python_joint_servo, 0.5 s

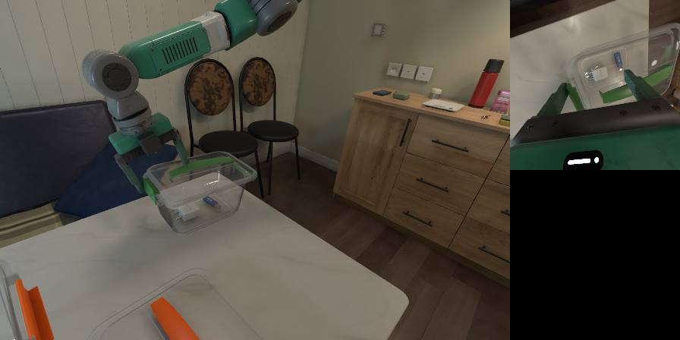R joints 75 48 -93 64 53 -89 92, 356 -286 119, -31 3 -95, -95 9 31, 101. Torso joints 377. Base. Camera 576 216 418, -63 -62 -48, -72 69 6
arm.servo_j([1.305, 0.844, -1.618, 1.124, 0.919, -1.559, 1.608])
arm.gripper.move(0.101)
torso.move(0.377)
base.move(0.000, 0.000, 0.000)

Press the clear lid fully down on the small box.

arm.servo_j([1.179, 0.843, -1.579, 0.950, 0.947, -1.539, 1.568])
arm.gripper.move(0.083)
torso.move(0.375)
